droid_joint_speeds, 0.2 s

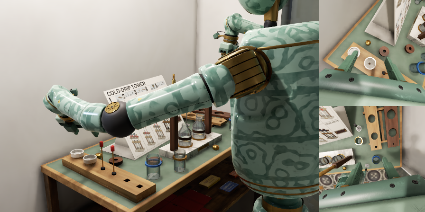R joints 79 85 -51 109 134 -123 67, 423 -466 309, 17 0 -98, 0 -100 0, 54. L joints 70 35 -51 56 121 -89 -39, 645 231 153, 18 -63 -76, -96 -27 0, 72. Torso joints 301. Base. Camera -215 984 564, 55 -79 -27, -82 -57 -2

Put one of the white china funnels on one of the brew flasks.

[0.00, 0.00, 0.00, -0.01, -0.01, 0.01, -0.01, 0.51, -0.27, -0.08, 0.05, -0.17, -0.15, 0.19, -0.34, 0.34, 0.000, 0.000, 0.000, 0.00]
